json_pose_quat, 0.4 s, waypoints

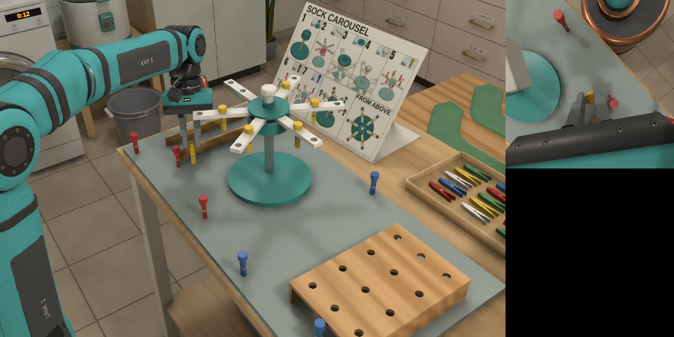R 421 408 106, -6 -27 -96, -97 22 0, 17. Camera 297 -625 807, 20 77 -61, 96 -27 -3
{"arm": {"position": [0.421, 0.408, 0.106], "rotation": [0.107, 0.617, -0.774, 0.087], "gripper": 0.017}}

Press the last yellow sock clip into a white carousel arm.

{"arm": {"position": [0.494, 0.413, 0.256], "rotation": [0.122, 0.681, -0.713, 0.116], "gripper": 0.000}}
